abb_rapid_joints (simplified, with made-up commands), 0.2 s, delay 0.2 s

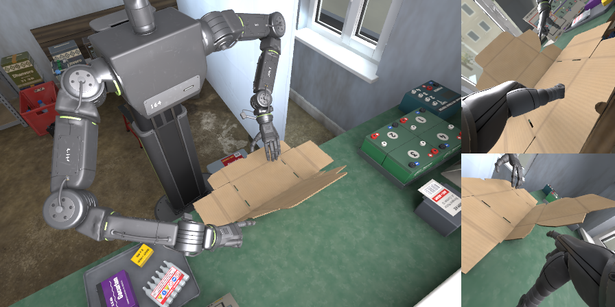R joints 48 40 -71 89 86 -47 -43, 492 -90 829, 1 6 -100, 23 97 6, 81, tips 14 -24 97, 23 120 81, 5 34 54, -8 32 49, -18 32 46. L joints -40 73 -22 129 -27 -25 75, 285 249 803, 18 -9 -98, -88 44 -20, 34, tips 71 -40 80, 18 -82 106, 4 -91 106, -10 -91 102, -24 -87 86. Torso joints 768. Base. Camera 787 -253 1616, -55 36 -75, 62 78 -8
T_ROB_R: MoveAbsJ [48.0,40.0,-71.0,89.0,85.5,-46.8,-43.1], v10, fine, tool0;
T_ROB_R: g_MoveTo 80.6;
T_ROB_R: Set_thumb [14.4,-24.3,97.1];
T_ROB_R: Set_index [22.5,120.4,81.1];
T_ROB_R: Set_middle [4.5,33.7,53.5];
T_ROB_R: Set_ring [-8.4,31.7,49.3];
T_ROB_R: Set_little [-17.7,31.7,45.6];
T_ROB_L: MoveAbsJ [-39.6,72.8,-22.4,129.5,-27.3,-24.5,75.2], v10, fine, tool0;
T_ROB_L: g_MoveTo 34.4;
T_ROB_L: Set_thumb [70.7,-39.6,79.9];
T_ROB_L: Set_index [18.0,-82.0,106.5];
T_ROB_L: Set_middle [4.0,-91.1,105.6];
T_ROB_L: Set_ring [-10.2,-90.9,102.1];
T_ROB_L: Set_little [-24.5,-87.2,86.0];
Set_torso [767.6];
Set_base [0.0,0.0,0.0];

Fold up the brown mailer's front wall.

T_ROB_R: MoveAbsJ [48.0,40.0,-71.0,89.0,85.4,-47.1,-43.3], v10, fine, tool0;
T_ROB_R: g_MoveTo 80.3;
T_ROB_R: Set_thumb [14.2,-26.4,96.1];
T_ROB_R: Set_index [22.6,120.9,80.7];
T_ROB_R: Set_middle [4.6,33.4,54.2];
T_ROB_R: Set_ring [-8.7,31.6,49.5];
T_ROB_R: Set_little [-16.8,31.3,45.8];
T_ROB_L: MoveAbsJ [-40.3,76.5,-22.6,131.1,-24.5,-26.2,75.4], v80, fine, tool0;
T_ROB_L: Set_thumb [70.8,-39.6,79.8];
T_ROB_L: Set_index [18.1,-83.3,106.1];
T_ROB_L: Set_middle [4.0,-90.5,105.5];
T_ROB_L: Set_ring [-10.6,-90.1,102.1];
T_ROB_L: Set_little [-24.6,-88.7,85.5];
Set_base [0.1,0.0,0.0];
